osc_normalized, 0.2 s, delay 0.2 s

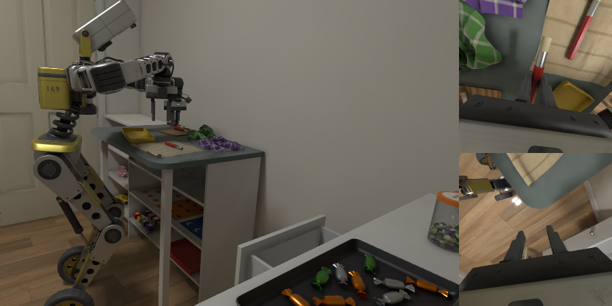R 326 -284 981, 0 0 -100, 100 -1 0, 44. L 446 139 895, 0 0 -100, -89 -47 0, 17. Base. Camera 191 -1490 1142, 32 92 -23, 95 -31 7

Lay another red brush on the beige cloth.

[0.000, 0.000, 0.000, 0.000, 0.000, 0.000, 0.20, -0.071, -0.164, -0.061, 0.003, 0.000, -0.006, 0.81, 0.000, 0.000, 0.000]
